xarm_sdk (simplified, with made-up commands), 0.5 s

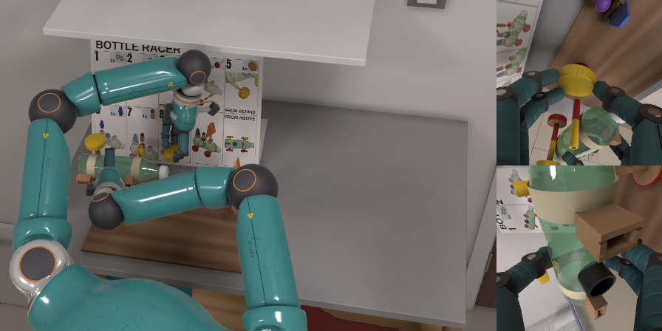R 435 324 139, 74 52 -42, -42 -14 -90, 53, tips 0 -37 145, 12 34 146, -12 34 147. L 544 225 143, -16 22 -96, -72 -69 -4, 32, tips 0 23 144, 12 -29 147, -12 -24 147. Camera -494 -503 1362, 62 32 -71, 43 -90 -3
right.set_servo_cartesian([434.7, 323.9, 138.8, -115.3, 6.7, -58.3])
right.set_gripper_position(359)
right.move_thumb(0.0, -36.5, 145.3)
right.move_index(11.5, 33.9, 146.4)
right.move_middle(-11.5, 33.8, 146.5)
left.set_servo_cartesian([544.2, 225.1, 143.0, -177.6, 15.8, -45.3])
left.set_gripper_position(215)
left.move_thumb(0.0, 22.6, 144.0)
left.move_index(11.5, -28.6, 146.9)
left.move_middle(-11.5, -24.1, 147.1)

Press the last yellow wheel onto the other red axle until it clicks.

right.set_servo_cartesian([434.0, 324.0, 78.3, -115.3, 6.7, -58.3])
right.set_gripper_position(256)
right.move_thumb(0.0, -14.1, 140.0)
right.move_index(11.5, 14.4, 141.6)
right.move_middle(-11.5, 15.1, 142.5)
left.set_servo_cartesian([500.9, 268.1, 162.6, -171.4, 26.5, -30.9])
left.set_gripper_position(114)
left.move_thumb(0.0, -10.7, 127.8)
left.move_index(11.5, 6.2, 132.9)
left.move_middle(-11.5, 7.7, 133.0)
